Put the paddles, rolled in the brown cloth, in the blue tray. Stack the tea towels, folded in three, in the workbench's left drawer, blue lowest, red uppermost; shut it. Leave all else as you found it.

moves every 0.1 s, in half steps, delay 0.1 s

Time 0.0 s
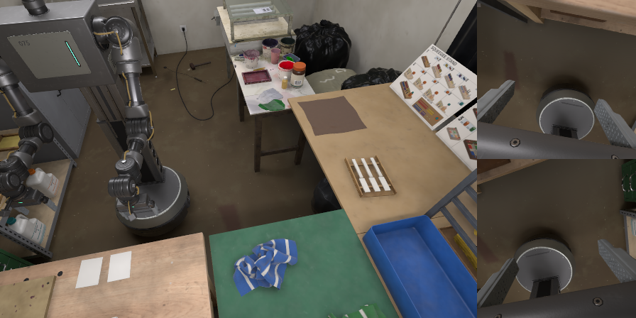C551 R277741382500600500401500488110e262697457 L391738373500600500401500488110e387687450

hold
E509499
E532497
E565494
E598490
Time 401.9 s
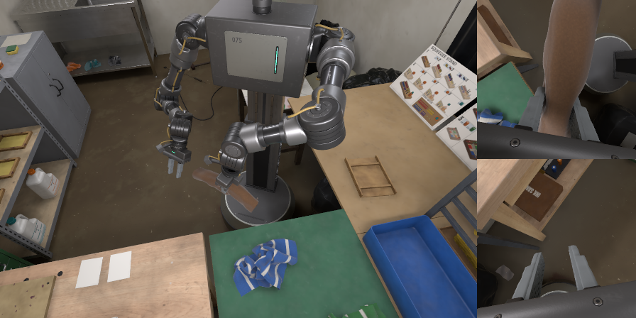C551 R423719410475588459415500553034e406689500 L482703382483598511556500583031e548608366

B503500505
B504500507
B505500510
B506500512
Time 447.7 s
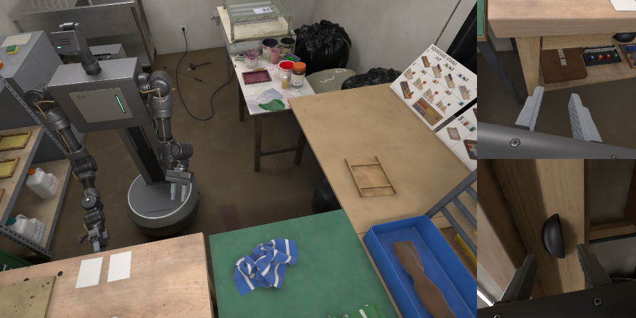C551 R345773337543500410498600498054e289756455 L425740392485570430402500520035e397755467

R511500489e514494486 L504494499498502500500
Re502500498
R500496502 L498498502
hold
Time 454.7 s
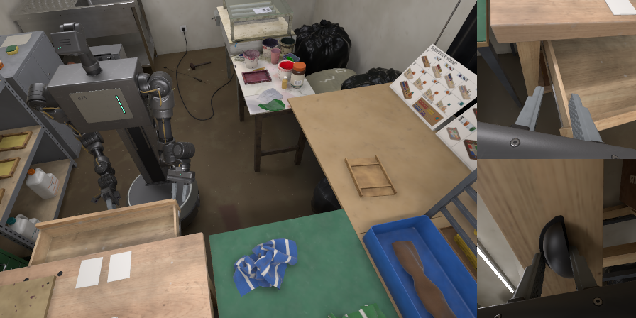C551 R339771393542497409501600497033e277759508 L426739391485570430402500521035e397755467

R492506547
R494506531
R498506518
hold
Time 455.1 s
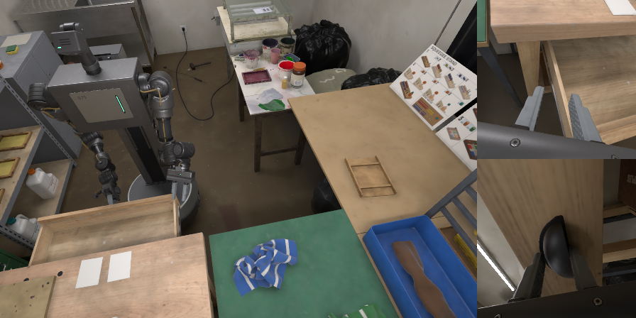C551 R338771399542497409501600497033e276757514 L426739391485569430402500521035e397755466

hold
R497506524
R493506539
R492506549
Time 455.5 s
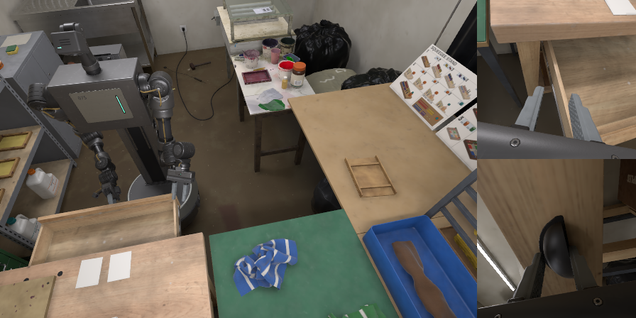C551 R338771400542497409501600497033e276757514 L426739391485570430402500521035e397755466

R492506545
R494506531
R498506518
hold
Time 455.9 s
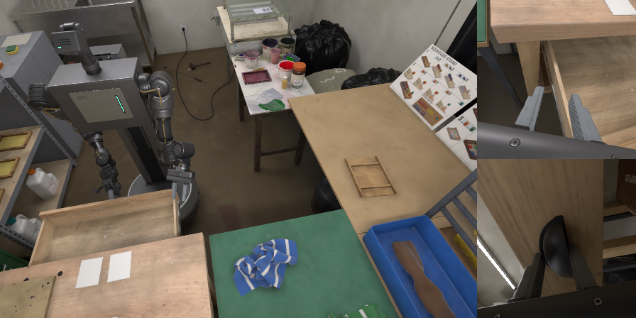C551 R337771406542497409501600497033e274755520 L426739391485569430402500521035e397755466

hold
R497506526
R493506539
R492506549
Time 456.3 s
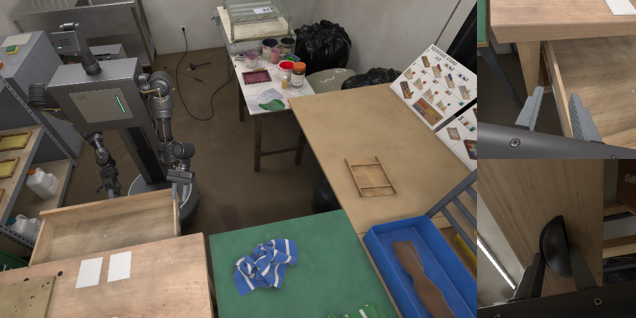C551 R336771408542497409501600497033e273754522 L426739391485570430402500521035e397755466

R492506545
R494506533
R498506518
hold
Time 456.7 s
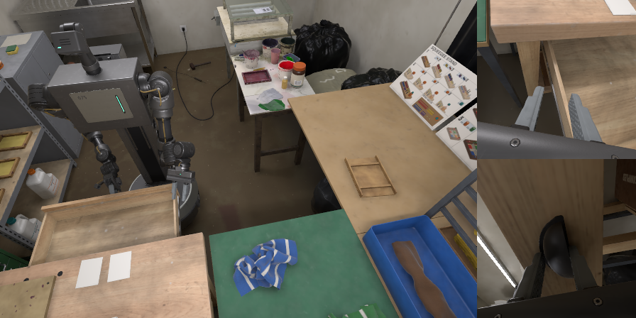C551 R335771413542497409501600497033e272752526 L426739391485569430402500521035e397755466

hold
R499506508
R499506504502500498513
R500506502
hold
R494506515
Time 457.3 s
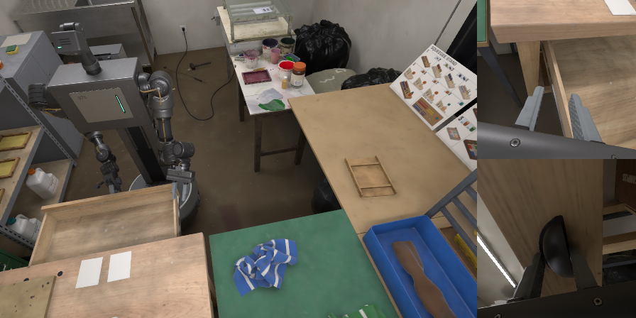C551 R335772413542497409501600497041e272752526 L426739392485569430402500521035e397755467

R486500530
R481498538
R481498538
R489500523
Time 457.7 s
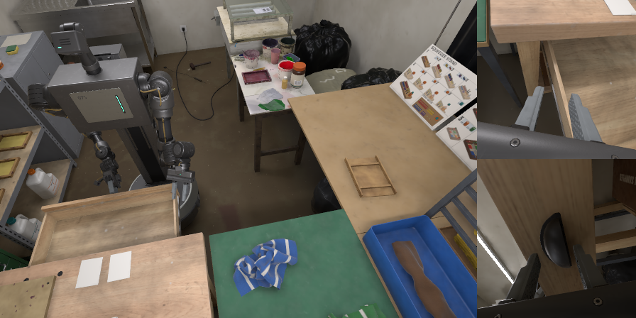C551 R332772420542497409501600498046e269749530 L426739392485569430402500521035e398755466

hold
hold
hold
hold
R500496500 L500494500
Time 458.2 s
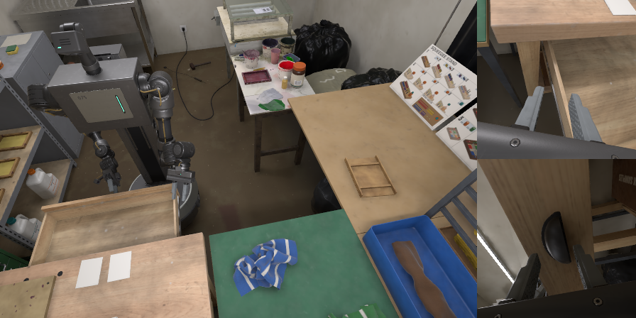C551 R331772422542497409501600498046e268748533 L426739391485569430402500521035e398755466

R500486500e496488497 L500486500e500486500
R500476500e497474496 L500476500e498472500
R500468500e498464498 L500468502e496464501
R500462500e500462500 L500460502e500462500
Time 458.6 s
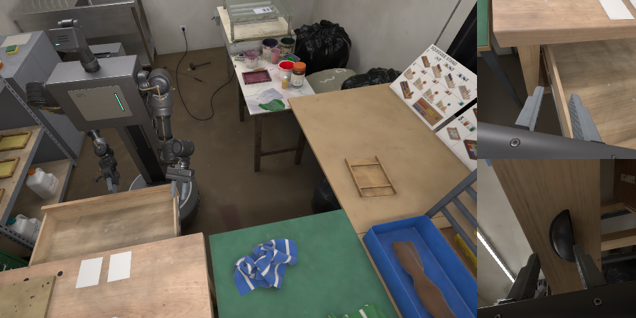C551 R331767422542497409501600498046e267743532 L426734391485569430402500521035e398750466

R500450500e500458502 L500450500e507458495
R500448500e499458504 L500450500e509458495
R500456500e500460502 L500458500e504460499
R500460500e500460500 L500460500e500460498
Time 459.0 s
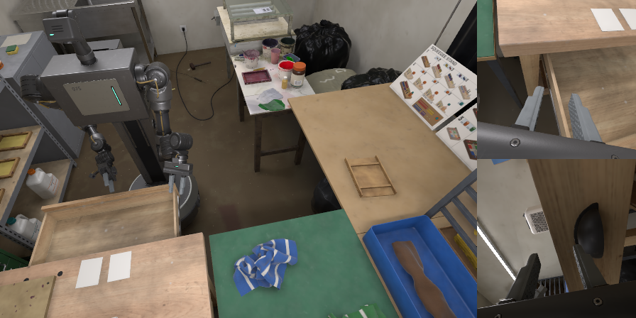C551 R331757422542497409501600498046e267734533 L426724392485569430402500521035e399741466

R500464500e500460498 L500462500e498460500
R500462500e500460498 L500462500e500458500
R500460500e500460500 L500460500e500458500
R500460500e500460500 L500460500e500460500
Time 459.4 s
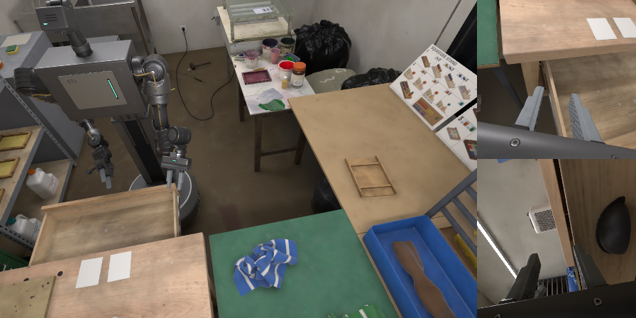C551 R331749422542497409501600498046e267728533 L426716391485569430402500521035e399735466

R500458500e500460500 L500458500e500460498
R500460500e500460500 L500460500e500460500
R500464502e500460500 L500462500e498460502
R500460500e500458500 L500460500e500458500
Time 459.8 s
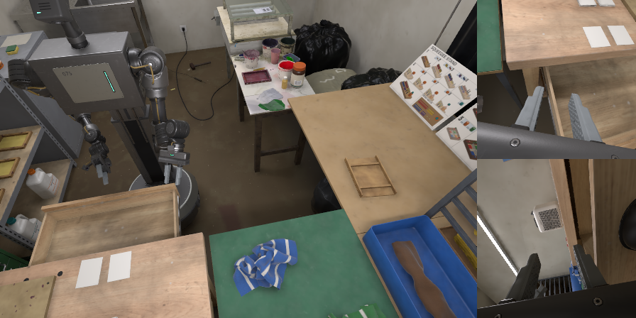C551 R331739422542497409501600498046e267717533 L426706391485569430402500521035e399724466

R500458500e500458500 L500458500e500458500
R500456500e500458500 L500458500e500458498
R500462500e500460500 L500462500e498460500
R500462500e500460500 L498462500e500460500
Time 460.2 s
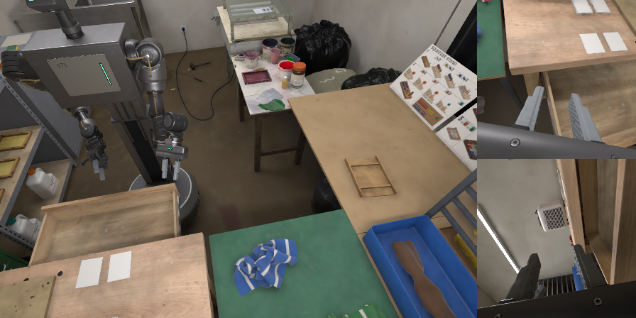C551 R331731422542497409501600498046e267710533 L426698391485569430402500521035e399717466

R500458500e500460500 L498460500e502460500
R500460500e500460500 L500460500e500460500
R500462500e500460500 L502460500e498460500
R500458500e500458500 L500458500e500458498
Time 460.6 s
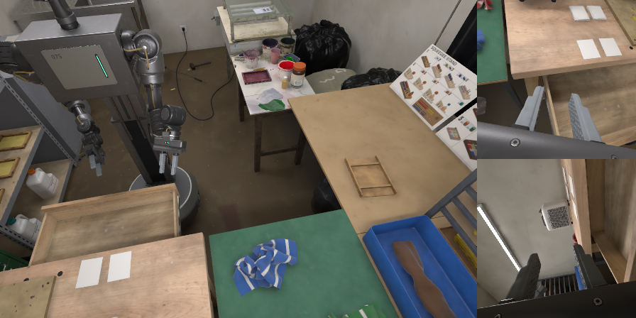C551 R331723422542497409501600498046e267701533 L426690391485569430402500521035e399708466

R500458500e500458500 L500458500e500458500
R500464500e500460498 L500462502e498458502
R500470500e501462496 L500470502e491460505
R498478500e500470498 L500480500e491470505
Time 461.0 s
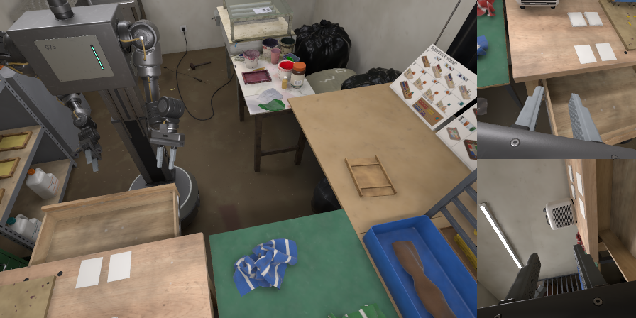C551 R332714422542497409501600498046e267692533 L426681392485569430402500521035e399699466

R498488500e500484498 L500488500e496484501
R500496500
hold
hold
hold
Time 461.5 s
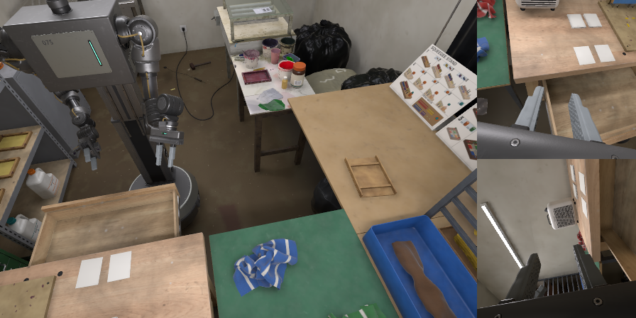C551 R331712422542497409501600498046e267688532 L426679392485569430402500521035e397695467

R497502490502496512500 L490510501504498501500
R495504477507490525500 L482522500506494501500
R493504473510486530500 L480528499508494499500
R491506475510486530497 L478528501508494499500
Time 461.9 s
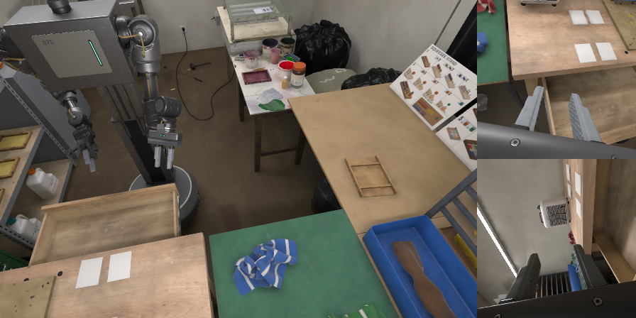C551 R331713418546505412489599501046e265689530 L424682392486572432402499519035e397696469

R491506475508488529500 L480526501508494499500
R493506475508488529500 L482526502506494501500
R495506475510488530500 L482528502506494501500
R493506473510488530500 L478526501508494501500
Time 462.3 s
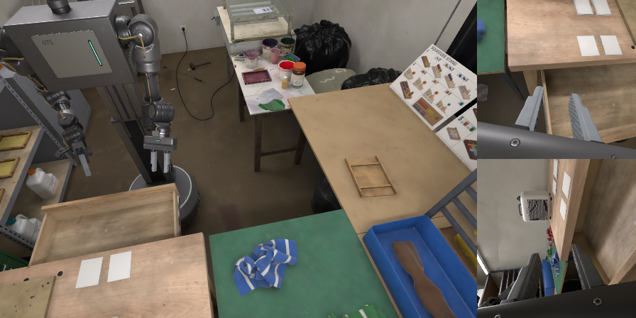C551 R329715413551522417467594505043e258691523 L419688392490575435401499514035e396698475

R491506473510486530500 L480526501508494499500
R491506475510486530500 L480526501508494499500
R491506475508488529500 L480526501506494501500
R491506475508488529497 L480526501506494501500
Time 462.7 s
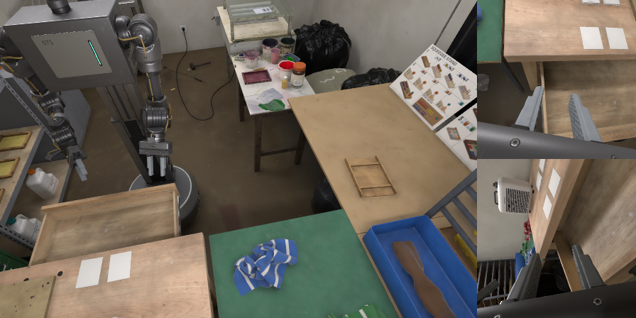C551 R327716407552540425446584508043e254694513 L415694392493580440400499509035e399699480

R491506475510488530500 L480526501508494501500
R489506474510488530500 L480528501508494501500
R489506474510488528500 L480526501506494499500
R491506477510486528500 L480526501508494499500
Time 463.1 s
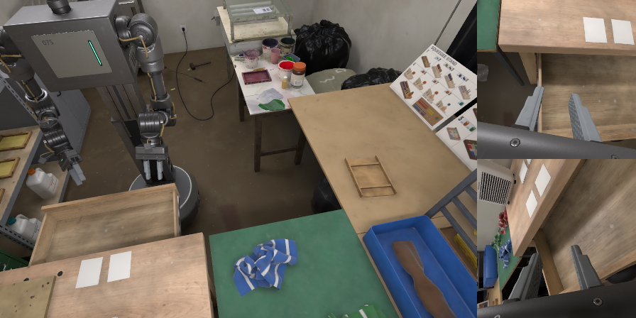C551 R325717402548556432429570507040e252697501 L410700392496583444400498504035e404700484

R491504477510486530500 L480526501508494501500
R489506476510486530500 L480526501508494501500
R489506474510488530500 L480526501508494501500
R489506474510488530500e489486382 L480526501506494501500
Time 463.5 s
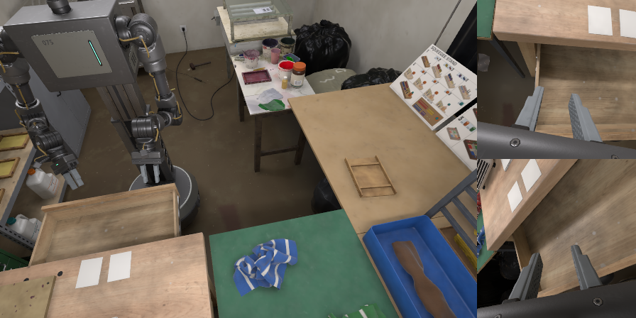C551 R323719396540570441415552504040e247697483 L406706393499586449400498499035e411700486

R491506479509488525500e505482382 L482524502506494501500
R492508483509490523500e529486389 L486520500506496499500
R500504484508490519497e534476381 L486518500506496499500
R508500485506488515500e495438350 L488516502504496501500
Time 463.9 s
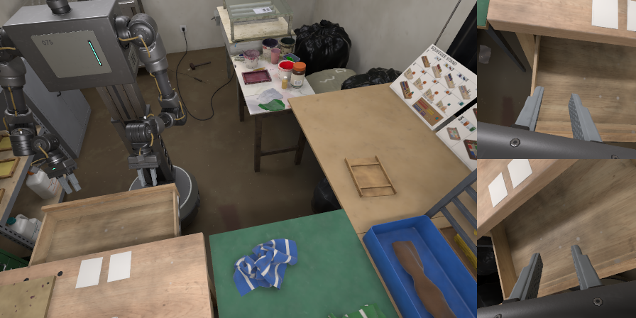C551 R321719391530580448406534498040e249693453 L402712393502588453400499494035e417699485

R496506487508492517500e463400334 L488514502504498501500
R483512488510494517500e469390353 L488512500504498501500
R481510487510494519500e489386365 L486514500504496501500
R484510486511490524500e515380373 L484520502506494501500
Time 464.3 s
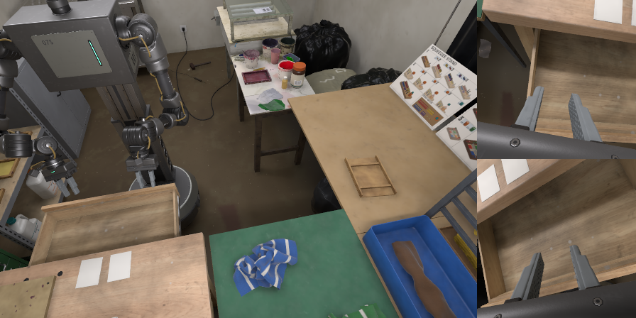C551 R320719388523585452403523494037e244677428 L399715393503590456400499492035e418699484

R485506478512488528500e535380388 L484524502508494501500
R485506476514488530500e548396411 L482526502508494501500
R484504480512490528500e547420438 L482522502506496501500
R489500491e528458469 L490512503
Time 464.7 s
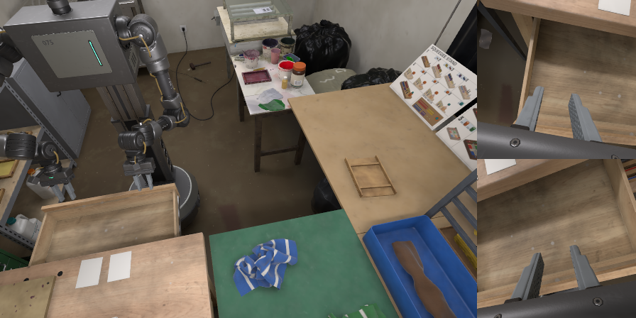C551 R316721383507592460401502487037e252649402 L395720393505592461401499487035e419698481

L496502501
L498498502500500500500
hold
hold
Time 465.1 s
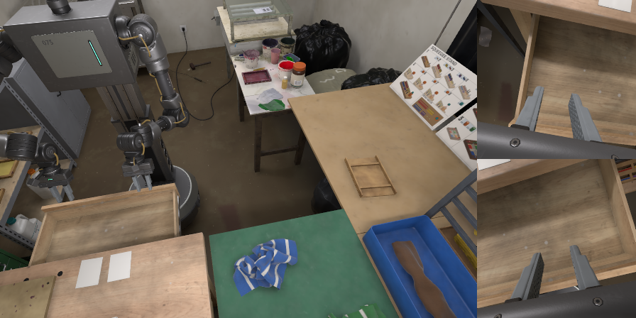C551 R315721383506592461401500486037e253648401 L395721393505592461401499487035e419699481

hold
hold
R500500500 B500500503
B500500509
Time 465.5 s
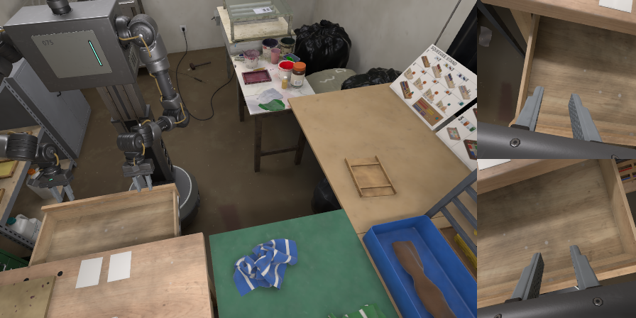C551 R316721383506592462401500486037e253648401 L395721393505592461401499487035e419699481

B500500517
B500500525
B500500532
B500500539
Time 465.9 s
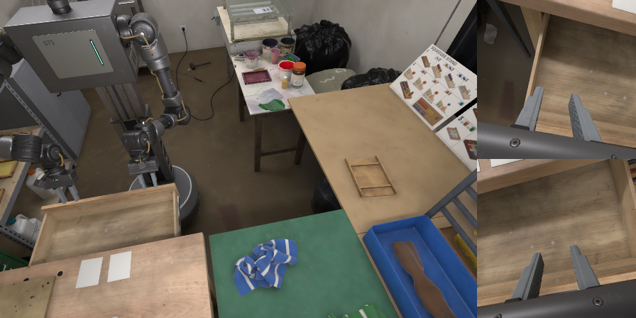C551 R323721381508592462402501480037e258648398 L401721397507592462402499481035e420699485

R502500500 L502500502 B500500545
B500500552
B500500558
L502500501500498500500 B500500562
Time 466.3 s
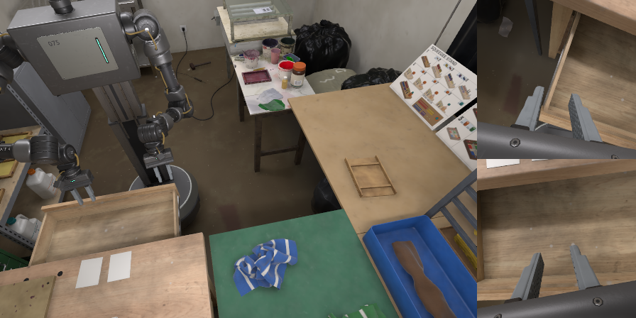C551 R342721381513592463406501467037e274648388 L417721407512592463406499467035e423699496

R502498501 B500500568
B500500572
L501500503 B500500575
R501500503 B500500578
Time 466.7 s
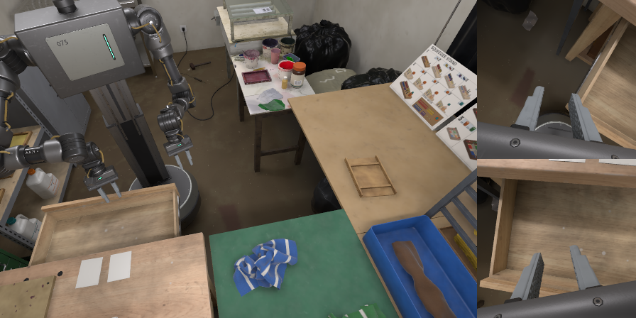C551 R372721385522592468416501445037e307648375 L439721429521592467416499445035e424699519

B500500581
R502500501499498502500 B500500582
R500500500 B500500584
R500500500500500500500 B500500584
